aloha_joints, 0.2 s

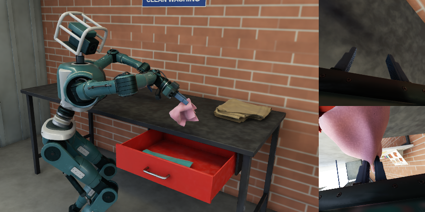R joints 112 51 -105 115 46 -88 -87, 558 -282 992, 74 -40 -54, 47 88 -1, 12. L joints 120 57 -121 114 -116 82 -53, 513 344 911, 47 40 -79, 86 -42 30, 70. Torso joints 270. Base. Camera 172 -1599 1377, 18 94 -29, 98 -18 3
[2.092, 0.989, -2.113, 1.983, -2.021, 1.437, -0.928, 0.63, 1.960, 0.884, -1.838, 2.015, 0.809, -1.542, -1.521, 0.11, 0.270, 0.000, 0.000, 0.000]

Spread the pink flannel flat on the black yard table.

[2.091, 0.990, -2.113, 1.983, -2.022, 1.436, -0.927, 0.63, 1.987, 0.809, -1.823, 2.043, 0.851, -1.545, -1.505, 0.06, 0.271, 0.000, 0.000, 0.000]
